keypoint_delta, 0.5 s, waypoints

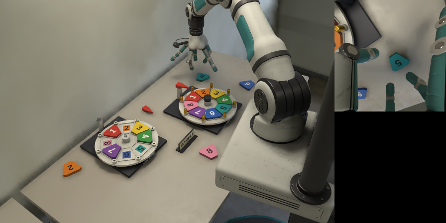R 78 797 1317, 0 100 -1, 53 1 85, 68, tips 0 -45 146, 110 -36 132, 24 33 146, -24 33 146, -113 -37 129. Base. Camera 912, -5 63 77, 100 7 0

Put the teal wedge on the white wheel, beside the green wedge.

R528553538498500498501498507t500501501i501500499m502503501r498503501l500500500 B500500500
